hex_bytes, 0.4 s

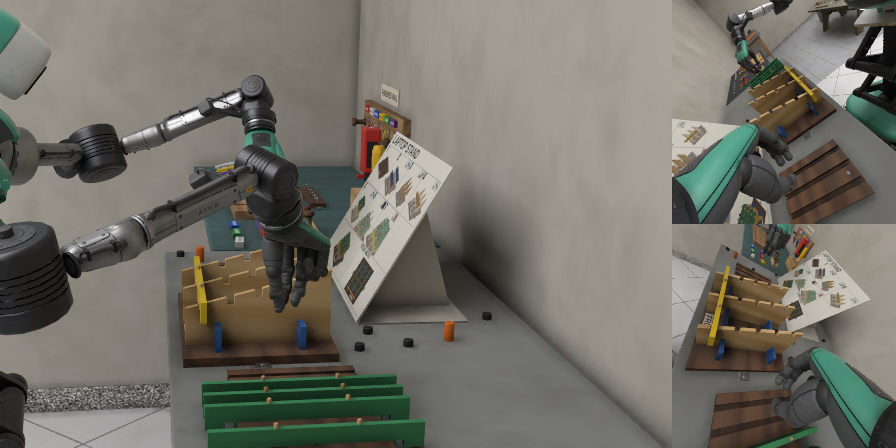R -58 410 1278, -2 100 0, 37 0 93, 18, tips 15 31 124, 24 63 126, 7 64 125, -10 40 66, -22 39 59. L -142 390 1793, 0 100 0, -19 0 98, 18, tips 15 -31 124, 23 -64 126, 6 -63 125, -10 -40 66, -22 -39 59. Base. Camera 531, 1 23 97, 100 -3 0

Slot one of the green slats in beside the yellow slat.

5326119D47FB7E42F6D02800800800800800800800800800800800800800800800800800800800800800D06800800800800800800800800800800800800800800800800800800
